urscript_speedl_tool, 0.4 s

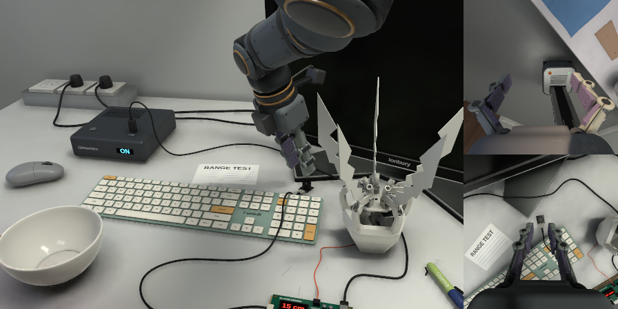R 96 401 704, 28 94 19, 57 0 -82, 28. L -733 260 464, 0 100 0, 87 0 49, 106. Camera 468, -3 47 88, 100 6 0

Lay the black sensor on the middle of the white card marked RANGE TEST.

speedl(in_tool([-0.001, -0.003, 0.078, -0.01, -0.01, 0.02]), a=5) # right
rq_move(187) # right
speedl(in_tool([0.000, 0.000, 0.000, 0.00, 0.00, 0.00]), a=5) # left
rq_move(0) # left
